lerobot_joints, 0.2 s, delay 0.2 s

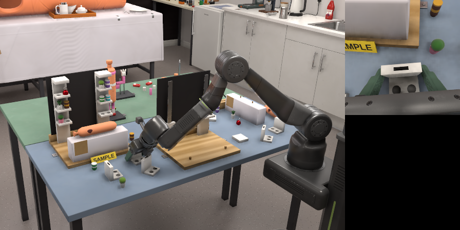R joints -67 63 71 -54 39 100, 467 581 781, 59 9 -80, 14 -99 0, 72. Torso joints 383. Base. Camera -827 1280 1607, 76 -52 -40, -55 -83 3
{"j1.pos": -67.4, "j2.pos": 62.5, "j3.pos": 70.7, "j4.pos": -54.2, "j5.pos": 39.3, "j6.pos": 100.5, "grip.pos": 66, "t1.pos": 382.7, "forward.pos": 0.0, "left.pos": 0.0, "turn_left.pos": 0.0}

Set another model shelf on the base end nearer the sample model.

{"j1.pos": -67.4, "j2.pos": 62.6, "j3.pos": 70.6, "j4.pos": -54.0, "j5.pos": 39.4, "j6.pos": 100.2, "grip.pos": 45, "t1.pos": 382.7, "forward.pos": -0.1, "left.pos": -0.2, "turn_left.pos": 0.0}
